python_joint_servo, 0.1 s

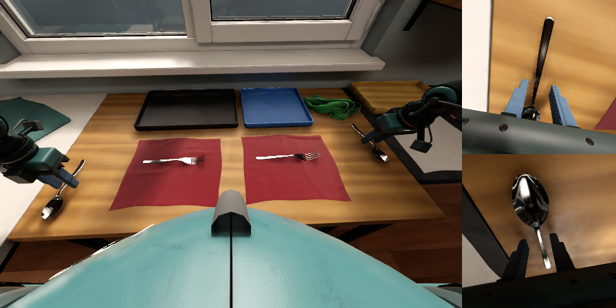R joints 75 76 -84 91 -97 64 -170, 494 -462 21, 30 3 -95, -10 100 0, 34. L joints 74 94 -86 115 87 -79 25, 330 447 23, -1 -1 -100, 5 -100 1, 34. Torso joints 312. Base. Head 0 52. Camera 105 0 433, 62 0 -78, 0 -100 0
right.servo_j([1.315, 1.334, -1.474, 1.596, -1.695, 1.117, -2.959])
right.gripper.move(0.034)
left.servo_j([1.300, 1.635, -1.499, 2.009, 1.511, -1.385, 0.428])
left.gripper.move(0.034)
torso.move(0.312)
base.move(0.000, 0.000, 0.000)
head.move(0.001, 0.899)

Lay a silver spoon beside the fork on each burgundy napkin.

right.servo_j([1.304, 1.331, -1.478, 1.592, -1.698, 1.101, -2.958])
left.servo_j([1.288, 1.631, -1.507, 2.005, 1.504, -1.366, 0.429])
head.move(0.001, 0.898)
